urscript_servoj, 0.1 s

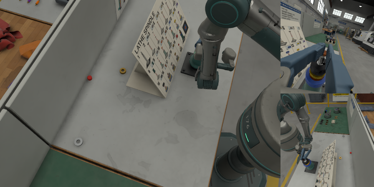R joints 28 61 130 -109 94 11, 294 -406 276, -16 -99 0, -99 16 0, 7. Torso joints 344. Base. Camera 591 341 1116, 0 -46 -89, -100 -2 1
servoj([0.4889, 1.0660, 2.2705, -1.8940, 1.6383, 0.1865])
rq_move(235)
set_torso([0.344])
set_base([0.000, 0.000, 0.0000])

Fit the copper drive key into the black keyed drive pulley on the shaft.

rq_move(234)
set_base([0.000, 0.000, -0.0001])
